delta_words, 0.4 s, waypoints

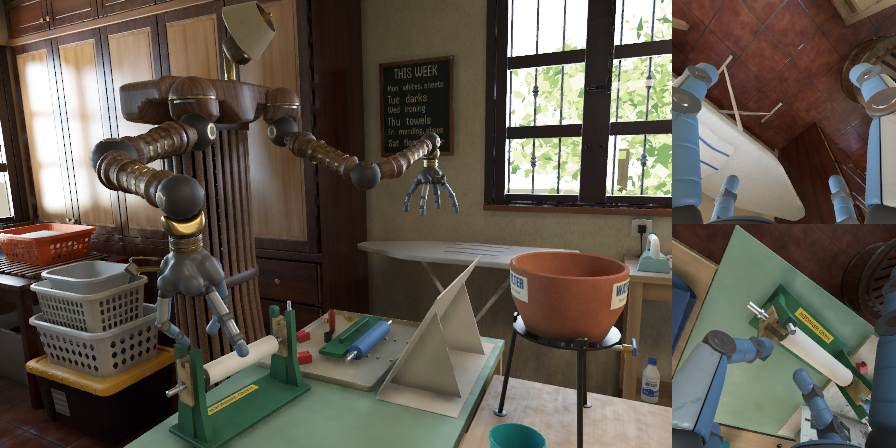R -290 367 926, -1 99 14, 66 -10 74, 42, tips 0 -31 179, 142 0 161, 0 30 178, -144 0 159. L 396 297 2075, 0 100 0, -47 0 -88, 195, tips 0 110 179, 110 0 179, 0 -110 179, -110 0 179. Base. Camera 596, -1 17 99, 100 4 0

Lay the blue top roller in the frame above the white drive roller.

R right 89 away 32 cw 11 tipleft 4 open 12t500494500i504500496m500507500r498500499 L right 1 down 1 B500500500
